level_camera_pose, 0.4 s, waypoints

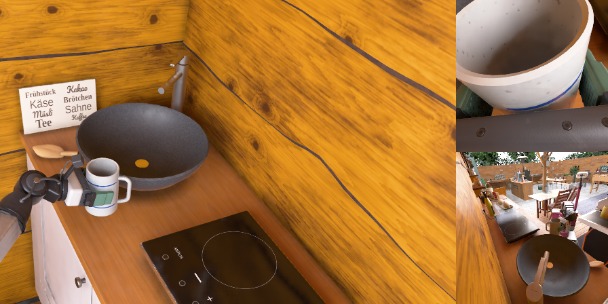R -180 955 1098, 85 23 47, 49 0 -87, 86. Camera 1089, 10 58 81, 99 -17 0
R455739524585523547549500413086

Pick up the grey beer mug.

R454723524585522548549501413076
